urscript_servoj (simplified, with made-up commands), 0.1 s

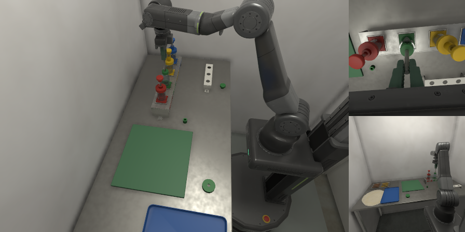R joints 17 42 50 0 88 -17, 629 -237 260, 0 0 -100, 0 -100 0, 9. Torso joints 466. Base. Camera 433 556 824, 12 -61 -78, -99 -17 -2
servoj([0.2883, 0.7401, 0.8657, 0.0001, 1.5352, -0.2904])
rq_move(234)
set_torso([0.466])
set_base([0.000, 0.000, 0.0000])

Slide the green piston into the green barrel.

servoj([0.2887, 0.7443, 0.8837, 0.0001, 1.5132, -0.2907])
rq_move(255)
